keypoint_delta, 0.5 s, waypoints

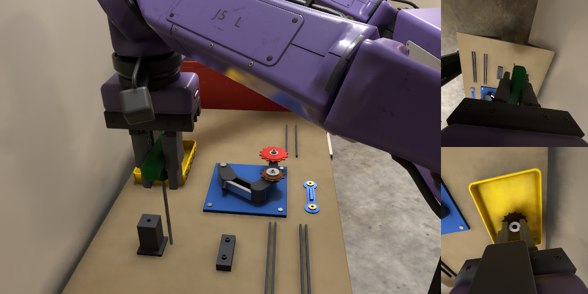R -134 476 782, 0 100 0, -99 0 14, 24. L -79 275 398, 0 100 0, -99 0 15, 21. Base. Camera 506, -2 51 86, 100 3 0

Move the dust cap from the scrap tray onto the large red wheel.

R578430478477499504524499497 L500499500522501497480501503 B500500500
